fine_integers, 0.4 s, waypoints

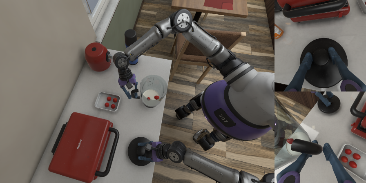R 563 -372 1045, 9 56 -82, 88 -42 -20, 17. L 674 -106 954, 64 -37 -67, -50 -86 0, 49. Camera 658 -131 1725, -18 -34 -92, -85 52 -3
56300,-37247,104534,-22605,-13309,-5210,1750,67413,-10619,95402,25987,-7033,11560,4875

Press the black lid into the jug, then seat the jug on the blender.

57380,-36225,105030,-24660,-9858,-5884,0,67369,-10695,97812,25936,-7142,11520,3919
